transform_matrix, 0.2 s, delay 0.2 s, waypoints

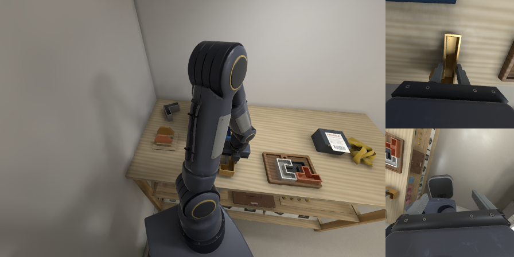R 399 -199 1263, 0 0 -100, 0 -100 0, 110. L 294 328 922, 0 0 -100, 86 -51 0, 32. Base. Head 69 50. Camera 1 73 1569, 23 60 -77, 93 -36 0
right matrix: 1.000 -0.001 -0.003 0.399 -0.001 -1.000 -0.001 -0.199 -0.003 0.001 -1.000 1.263; gripper: 0.110
left matrix: 0.513 0.858 -0.001 0.294 0.858 -0.513 -0.003 0.328 -0.003 0.001 -1.000 0.922; gripper: 0.032
base: 0.000 0.000 0.000
head: 1.202 0.872

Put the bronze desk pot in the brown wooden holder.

right matrix: 1.000 -0.001 -0.001 0.398 -0.001 -1.000 0.000 -0.200 -0.001 0.000 -1.000 1.263
left matrix: 0.966 0.258 0.001 0.342 0.258 -0.966 -0.001 0.309 0.001 0.001 -1.000 0.962; gripper: 0.020
